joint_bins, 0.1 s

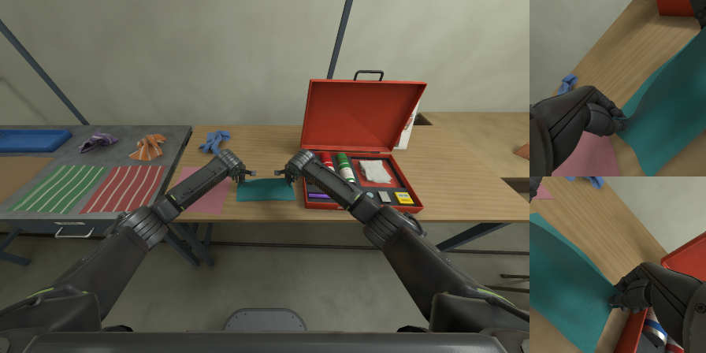R joints 49 20 -57 74 30 -68 41, 616 -100 51, -11 -1 -99, 99 7 -11, 0, tips 13 37 105, 19 45 106, 3 41 106, -10 38 102, -24 40 92. L joints 49 20 -57 74 29 -69 41, 614 99 50, -11 1 -99, -99 7 12, 0, tips 13 -34 105, 18 -43 106, 3 -41 107, -10 -38 102, -24 -40 92. Torso joints 768. Base. Head 0 49. Camera 133 0 636, 66 0 -75, 0 -100 0

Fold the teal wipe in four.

130 123 128 115 131 131 122 0 128 128 128 128 128 128 128 128 128 128 128 128 128 128 128 131 123 129 115 133 131 122 0 128 128 128 128 128 128 128 128 128 128 128 128 128 128 128 128 128 128 128 128 128
